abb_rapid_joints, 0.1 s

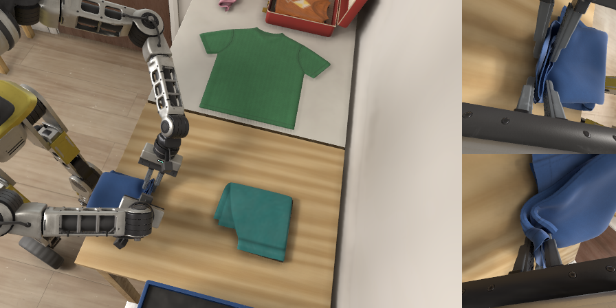R joints 59 -4 -60 36 81 -87 109, 472 47 831, -37 41 -83, -92 -27 28, 16. L joints 63 41 -88 82 107 -53 -42, 456 104 830, -7 -59 -81, -92 -27 28, 16. Torso joints 454. Base. Camera 823 -217 1836, -19 47 -86, 87 50 8
T_ROB_R: MoveAbsJ [58.8,-3.8,-60.1,35.6,80.7,-86.9,108.7], vmax, fine, tool0;
T_ROB_R: g_MoveTo 15.8;
T_ROB_L: MoveAbsJ [62.5,40.6,-88.3,81.7,107.0,-53.4,-42.1], vmax, fine, tool0;
T_ROB_L: g_MoveTo 15.6;
Set_torso [453.7];
Set_base [0.0,0.0,0.0];

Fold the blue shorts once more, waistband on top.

T_ROB_R: MoveAbsJ [58.8,-3.6,-60.0,36.1,80.4,-86.2,108.5], vmax, fine, tool0;
T_ROB_R: g_MoveTo 23.8;
T_ROB_L: MoveAbsJ [62.5,40.7,-88.1,81.8,106.5,-52.9,-42.4], vmax, fine, tool0;
T_ROB_L: g_MoveTo 23.6;
